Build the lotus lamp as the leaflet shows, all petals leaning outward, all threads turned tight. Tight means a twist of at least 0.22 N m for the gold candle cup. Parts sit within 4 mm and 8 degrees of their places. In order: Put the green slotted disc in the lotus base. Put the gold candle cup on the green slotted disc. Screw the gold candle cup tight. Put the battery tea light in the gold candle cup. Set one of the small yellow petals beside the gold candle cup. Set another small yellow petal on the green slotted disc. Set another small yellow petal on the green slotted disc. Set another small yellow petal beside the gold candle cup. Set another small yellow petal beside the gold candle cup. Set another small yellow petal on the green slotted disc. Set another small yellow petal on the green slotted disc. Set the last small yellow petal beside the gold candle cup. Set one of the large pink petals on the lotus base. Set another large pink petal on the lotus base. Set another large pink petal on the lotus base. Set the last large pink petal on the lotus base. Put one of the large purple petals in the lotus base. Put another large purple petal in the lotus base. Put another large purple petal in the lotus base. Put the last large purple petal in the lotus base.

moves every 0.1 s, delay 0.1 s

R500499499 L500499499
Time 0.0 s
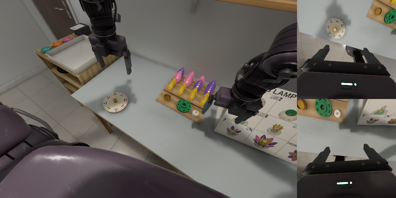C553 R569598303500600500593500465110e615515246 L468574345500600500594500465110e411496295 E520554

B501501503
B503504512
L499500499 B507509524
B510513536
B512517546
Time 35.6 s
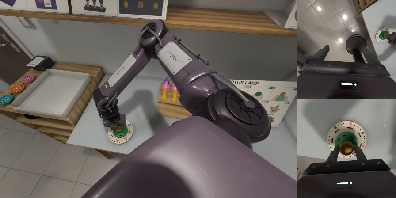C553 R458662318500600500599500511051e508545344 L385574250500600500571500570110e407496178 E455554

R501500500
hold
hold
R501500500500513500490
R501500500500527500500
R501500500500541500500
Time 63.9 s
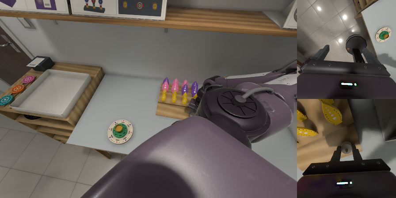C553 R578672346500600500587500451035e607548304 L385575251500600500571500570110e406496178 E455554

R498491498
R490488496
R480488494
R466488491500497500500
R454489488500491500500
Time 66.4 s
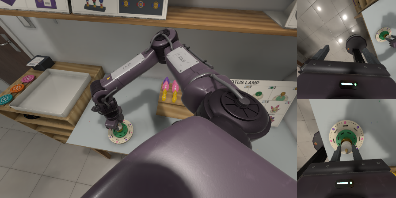C553 R458654318501600500516500599035e517552347 L385574250500600500571500570110e408495178 E455554

hold
hold
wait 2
R502500500
R503500501
hold
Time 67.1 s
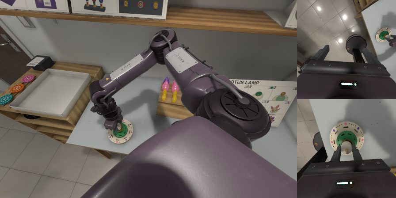C553 R458654318500600500516500599035e517552347 L385574250500600500571500570110e408495178 E455554

hold
hold
R501502500
R502505500
R502507499
R501508500
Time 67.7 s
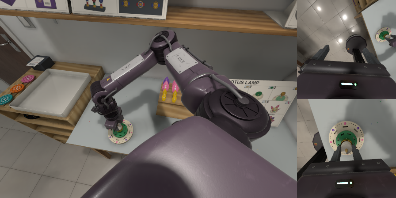C553 R458656318500600500516500599035e517553347 L385574250500600500571500570110e408495178 E455554

R501507500
R501505500
hold
hold
hold
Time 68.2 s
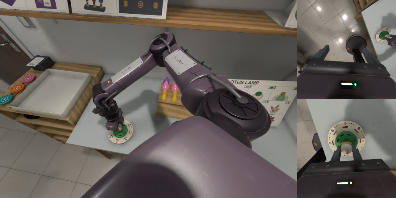C553 R458659319500600500516500599035e516555347 L385574250500600500571500570110e408495178 E455554

R501501500500500500511
hold
hold
hold
hold
hold
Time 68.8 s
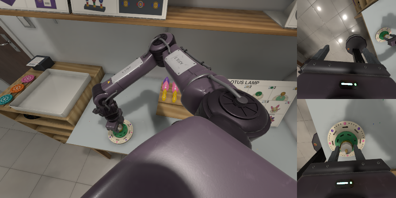C553 R458659318501600500516500599046e516555347 L385574250500600500571500570110e408495178 E455554

R502496499
R502490499
R504483502
R509476508e514484505
R519475517e525481507
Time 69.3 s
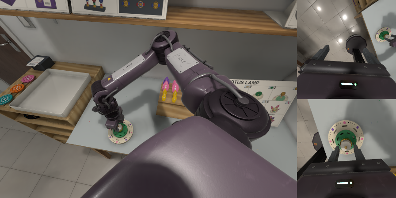C553 R459654319500600500516500599046e518553348 L385574250500600500571500570110e408495178 E455554

R531480527
R539488535499500500471
R543495538498501501500
R544499538495501501500
R543501537492501501500e548497494
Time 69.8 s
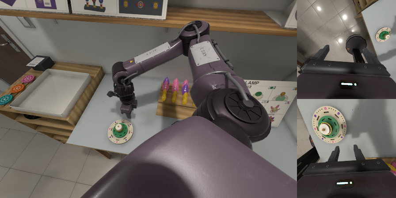C553 R478647336499600497516503599046e541547350 L385574250500600500571500570110e407495178 E455554

R542502537490501502500
R542502537489501502500
R543502536489501501500
R543501536490501501500
R542501536490501502500
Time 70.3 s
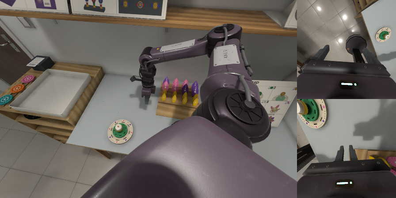C553 R501648357496597477518523596017e564547345 L385574250500600500571500570110e407495178 E455554

R542502536489501502500e495499503
R540502534491501501500
R536502532494501501500
R531503527496500500500
R525504522
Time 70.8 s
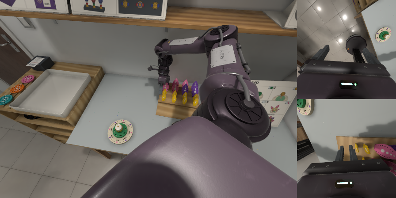C553 R523650376491592461519540590017e563548346 L385574250500600500571500570110e407495178 E455554

R519505516
R513505510
R507504506
hold
hold
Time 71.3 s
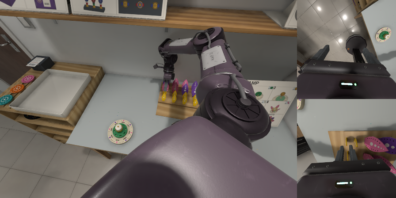C553 R531652384492592461518540590017e556551348 L385574250500600500571500570110e407495178 E455554

hold
hold
hold
R500499496
hold
hold
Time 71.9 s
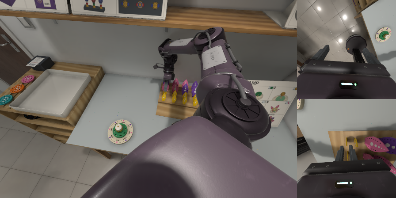C553 R531652383492592461518540590017e556551348 L385574250500600500571500570110e407495178 E455554

hold
R499509495
R498519491
R498522489
R498520489
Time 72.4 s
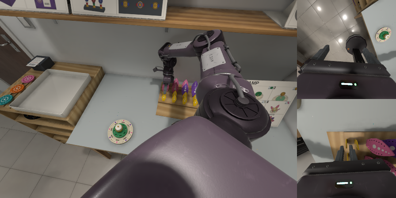C553 R530658381492592461518540590017e556553348 L385574250500600500571500570110e407495178 E455554

R499514491500501501500
R500507494
R500502497500500500500
hold
hold
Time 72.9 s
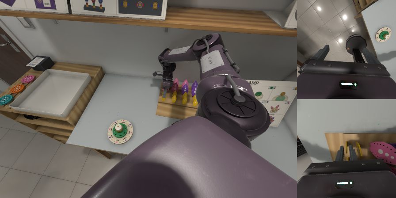C553 R530664378492591460519540590017e557556347 L385574250500600500571500570110e407495178 E455554

R500499499500500500483
hold
hold
hold
hold
